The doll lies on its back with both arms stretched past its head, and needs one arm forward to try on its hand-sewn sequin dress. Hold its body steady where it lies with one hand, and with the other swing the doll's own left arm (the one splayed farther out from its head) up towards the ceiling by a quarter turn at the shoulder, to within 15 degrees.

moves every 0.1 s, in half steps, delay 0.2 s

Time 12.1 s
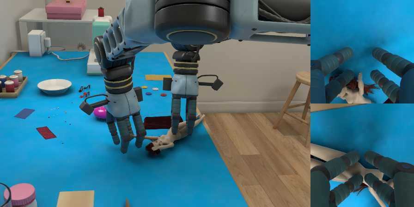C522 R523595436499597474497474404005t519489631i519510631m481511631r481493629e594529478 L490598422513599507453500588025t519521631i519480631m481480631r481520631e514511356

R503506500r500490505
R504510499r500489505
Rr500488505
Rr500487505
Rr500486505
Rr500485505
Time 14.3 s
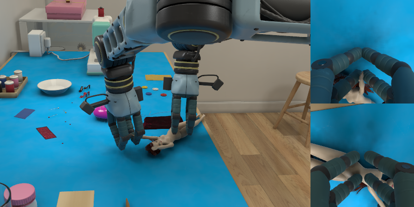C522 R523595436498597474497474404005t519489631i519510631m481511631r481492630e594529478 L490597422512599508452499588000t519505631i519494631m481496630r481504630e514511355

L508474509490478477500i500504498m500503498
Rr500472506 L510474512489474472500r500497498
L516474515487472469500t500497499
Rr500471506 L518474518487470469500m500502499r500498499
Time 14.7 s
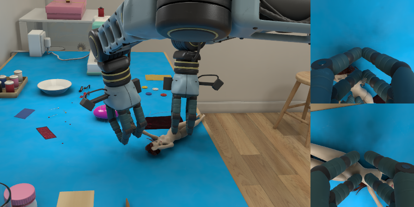C522 R523595436498597474497474404005t519489631i519510631m481511631r481492630e594529478 L491593422521598506442507581000t519506631i519493631m481494631r481506631e514511356

L520478523487470469500t500498499m500501499r500499499
Rr500470506 L521482524487470469500m500501499
L522486526487470469500m500501499
Rr500470506 L523490530488472468500i500504498
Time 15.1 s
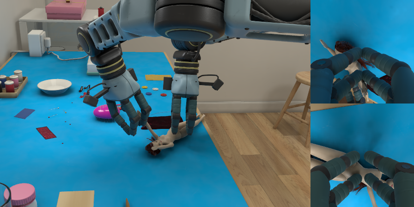C522 R523595435498597474497474404005t519489631i519510631m481511631r481492630e594529478 L495588425538592504431525568000t519506631i519493631m481494630r481506630e514512362

Rr500469506 L522496529489474472500
L519500526491476474500
Rr500468506 L515502521492482481500
L510502515494486487500
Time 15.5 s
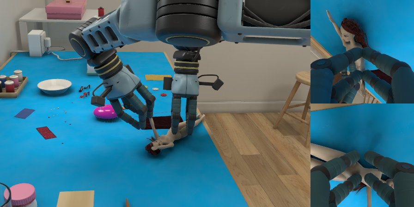C522 R523595435498596474497474404005t519489631i519510631m481511631r481491630e594529478 L499587430554584506427543554000t519506631i519493631m481493630r481507630e515516370

Rr500467506 L507502508496492493500
hold
hold
Rr500466506 L501500502
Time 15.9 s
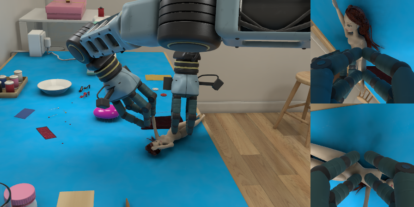C522 R523595435498596474497474404005t519489631i519510631m481511631r481491630e594529478 L500587432560580507427550546000t519506631i519493631m481493630r481507630e516519374

hold
Lm500503499
Lt500498499
Rr500466505 L501502502r500497499
Rr500465505 L498502501
hold
Li500503498
hold
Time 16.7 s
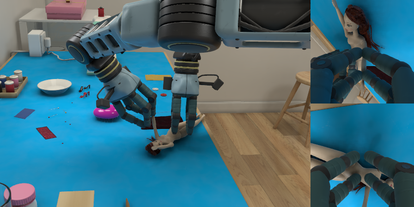C522 R523595435498596474497474404005t519489631i519510631m481511631r481490631e594529478 L500587433560580507427551546000t519506631i519493631m481493630r481507630e516519374

Rr500465505 L501500502
hold
R504512505t500488500i500512500m500512500r500452500 L500498500t500502499i500501499m500500499r500500499
R504506505t500476500i500524500m500524500r500437493 L497492497t500513501i500489501m500488501r500512501
R505498506t500479500m500521500r500435491 L493480492t500521501i500476501m500475501r500524501
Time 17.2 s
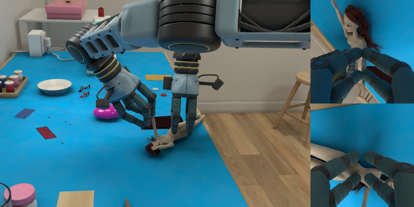C522 R523595435498596474497474404006t519489631i519511631m481511631r481490631e594529478 L500587433560580507427551546000t519506631i519493630m481493630r481507630e516519375

R508488509 L491470487t500526501i500473501m500473501r500527501
R508478512 L488460484i500481500m500481500r500519500
R508466509r500474493 L490456479
R510448505r500510504 L493450474t500503499r500503499
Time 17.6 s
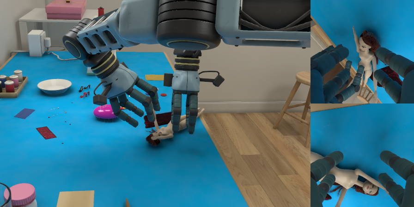C522 R523592435498597475498475403049t519467631i519532631m481532631r481451630e594528478 L499584431560580508427551546036t519526632i519474632m481474631r481526632e515518373

R512440505r500531507 L497448469i500499500m500499500e496472477
R512438508r500534506 L497448469e499470477
R512436511r500524502 L497450469t500499500i500501500m500501500
R511442509r500513500 L498456473
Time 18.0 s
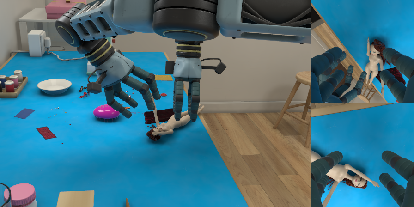C522 R524584437499597474497474403052t519466631i519534631m481534631r481447630e595524482 L497575426560580508427550546054t519535631i519465631m481465631r481535631e514513368

R509452508 L499464477
R508470503 L501476483
R505484503
hold
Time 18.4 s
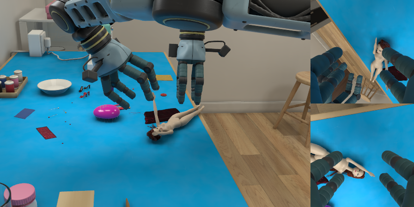C522 R525574439499597474497474403052t519466631i519534631m481534631r481465631e596520485 L496568422560580508427551546053t519534631i519465631m481465631r481535631e514508363

hold
hold
hold
hold
hold
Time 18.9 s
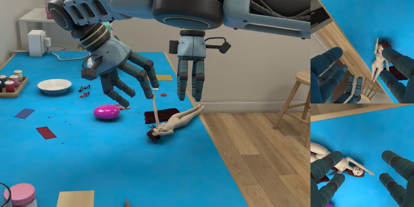C522 R525573439499597474497474404052t519466631i519534631m481534631r481466631e596519485 L496567421560580507427551546053t519534631i519466631m481466631r481535631e514508362

L506498500
L507498499
hold
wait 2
R505500509501488502500t500494500i500506500m500506500r500494500 L503498500
